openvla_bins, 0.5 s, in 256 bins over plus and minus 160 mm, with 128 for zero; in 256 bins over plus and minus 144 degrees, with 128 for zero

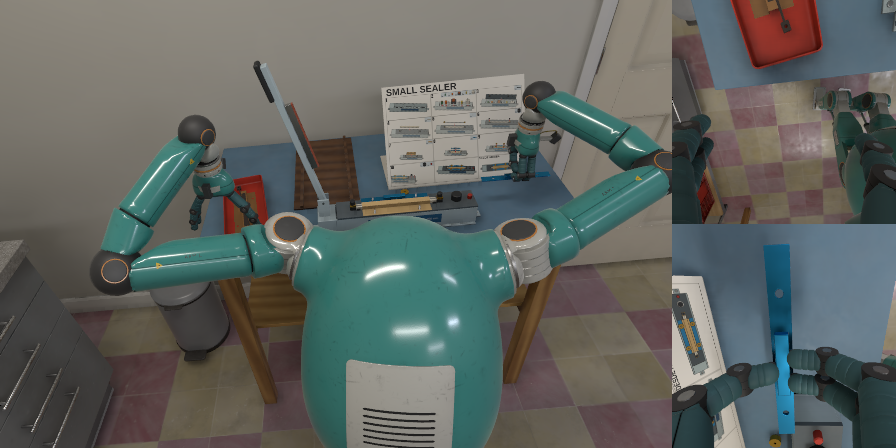R 491 -134 1197, 6 70 71, 4 71 -71, 6, tips 0 -13 130, 12 11 131, -12 10 131. L -257 -4 1024, 8 75 66, 99 2 -13, 126, tips 0 75 145, 12 -74 147, -12 -74 147. Base. Camera 826, -8 -75 -66

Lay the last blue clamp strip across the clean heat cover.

29 142 109 128 128 128 0 128 129 127 128 127 128 128 127 128 128 128 128 128 128 128 255 128 128 128 128 128 128 128 128 128 128 128 128
